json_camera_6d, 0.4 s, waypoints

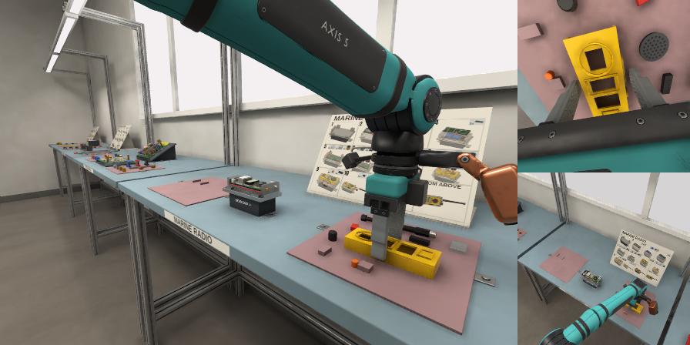R 220 121 406, 1 98 18, 71 -13 69, 70. Camera 216, -1 -98 -18
{"arm": {"position": [0.220, 0.121, 0.406], "rotation": [-0.699, -0.125, 0.704, 0.715, -0.131, 0.687], "gripper": 0.070}}

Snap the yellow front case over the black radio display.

{"arm": {"position": [0.219, 0.109, 0.405], "rotation": [-0.721, -0.121, 0.683, 0.693, -0.133, 0.708], "gripper": 0.046}}
